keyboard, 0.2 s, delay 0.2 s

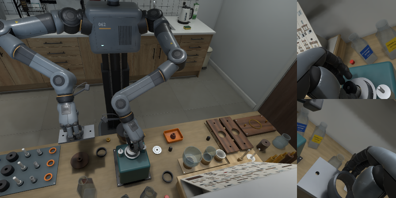R -265 620 444, 0 100 0, 26 0 -97, 51, tips 17 13 123, 27 80 125, 6 80 124, -14 43 56. L -17 696 428, 0 100 0, -71 0 71, 29, tips 17 -25 124, 26 -70 125, 6 -70 125, -13 -41 67. Base. Camera 915, 6 68 73, 100 -8 0

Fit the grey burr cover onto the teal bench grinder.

R> x15 L> x13 index 0 4 0 middle 0 3 0
